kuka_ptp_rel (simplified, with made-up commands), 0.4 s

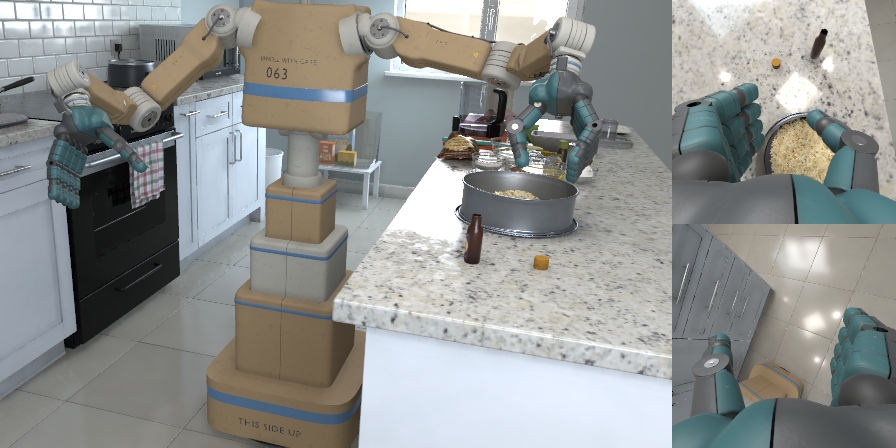R joints 31 34 85 64 -85 86, 647 -262 939, 37 53 -76, 36 -84 -41, 156, tips 0 -96 181, 43 93 184, 14 93 184, -14 93 184, -43 93 184. L joints 26 77 63 -97 75 -115, 588 695 1074, 57 -5 -82, -10 -99 0, 68, tips 0 48 180, 43 -45 183, 14 -45 183, -14 -45 183, -43 -45 183. Torso joints 519. Camera 1873 639 1324, -92 -26 -31, -28 96 4

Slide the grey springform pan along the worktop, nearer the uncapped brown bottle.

R: PTP_REL {A1 0.06, A2 -0.01, A3 -0.21, A4 0.02, A5 0.04, A6 -0.12}
L: PTP_REL {A1 -10.80, A2 7.86, A3 -6.04, A4 17.37, A5 -1.86, A6 -16.73}
L: GRIP(68.1)
